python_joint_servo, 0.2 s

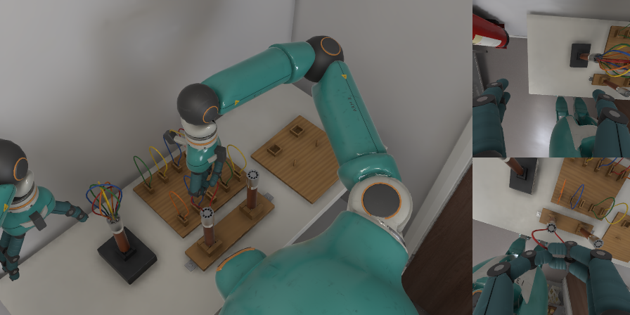R joints 104 58 -61 119 -68 99 -24, 346 -102 291, -4 1 -100, 36 -93 -2, 0, tips 0 -7 129, 12 4 130, -12 3 130. L joints 113 71 -71 102 -67 102 -31, 430 209 352, 2 1 -100, 0 -100 -1, 126, tips 0 75 145, 12 -74 147, -12 -74 147. Torso joints 472. Base. Camera -105 275 1155, 42 -43 -80, -72 -70 0
right.servo_j([1.820, 1.009, -1.064, 2.069, -1.182, 1.720, -0.419])
right.gripper.move(0.000)
right.move_thumb(0.000, -0.007, 0.129)
right.move_index(0.012, 0.004, 0.130)
right.move_middle(-0.012, 0.003, 0.130)
left.servo_j([1.976, 1.246, -1.240, 1.789, -1.165, 1.782, -0.536])
left.gripper.move(0.126)
left.move_thumb(0.000, 0.075, 0.145)
left.move_index(0.012, -0.074, 0.147)
left.move_middle(-0.012, -0.074, 0.147)
torso.move(0.472)
base.move(0.000, 0.000, 0.000)

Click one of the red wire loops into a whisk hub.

right.servo_j([1.817, 1.009, -1.065, 2.072, -1.186, 1.718, -0.418])
right.move_thumb(0.000, -0.005, 0.128)
right.move_index(0.012, 0.002, 0.129)
